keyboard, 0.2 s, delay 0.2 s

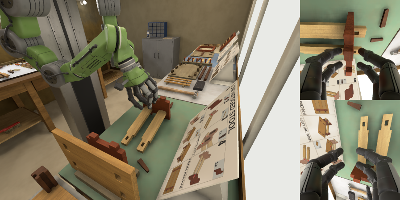R -23 287 443, 37 93 -9, -80 36 48, 26, tips 19 -21 146, 18 21 147, -18 21 147, -18 -21 147. L -8 345 609, 43 90 -9, 48 -15 87, 34, tips 19 25 146, 18 -25 146, -18 -25 147, -18 25 147. Base. Camera 485, -2 52 85, 100 4 0

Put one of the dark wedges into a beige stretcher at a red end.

L> d6 r9 w3 k5 q5 j4
